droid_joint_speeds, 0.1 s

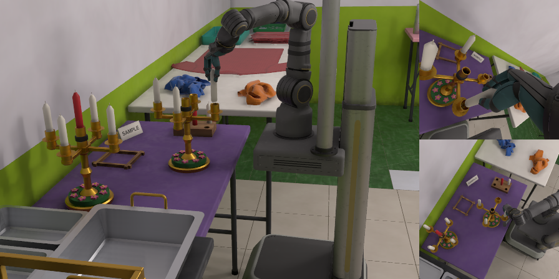R joints -47 -11 10 104 -35 92 98, 303 196 1038, 0 0 -100, 76 -65 0, 13, tips 13 26 104, 20 51 105, 5 53 105. Torso joints 426. Camera -139 1783 1460, 26 -89 -36, -96 -27 -4

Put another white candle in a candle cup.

[0.00, 0.00, 0.00, 0.00, 0.00, 0.00, 0.00, 1.00, -0.004, -0.017, 0.010, 0.000, 0.000, 0.000, 0.000, 0.000, 0.000, 0.000]
